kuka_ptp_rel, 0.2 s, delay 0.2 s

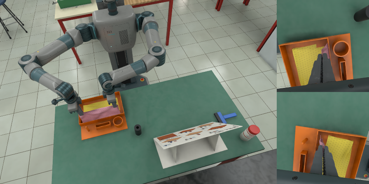R joints 99 54 -96 99 -85 90 -46, 616 -356 135, 1 0 -100, -100 -1 -1, 3. L joints 95 -3 -90 74 -86 91 -14, 615 -132 135, 0 0 -100, 100 0 0, 2. Torso joints 638. Base. Camera 1221 -53 1096, -57 8 -82, 23 97 -6

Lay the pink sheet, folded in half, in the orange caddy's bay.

R: PTP_REL {A1 -1.52, A2 3.00, A3 -0.31, A4 6.14, A5 -4.32, A6 -3.03, A7 3.83}
R: GRIP(0.0)
L: PTP_REL {A1 -0.54, A2 0.41, A3 -1.75, A4 5.86, A5 -3.63, A6 -1.69, A7 5.70}
L: GRIP(0.0)
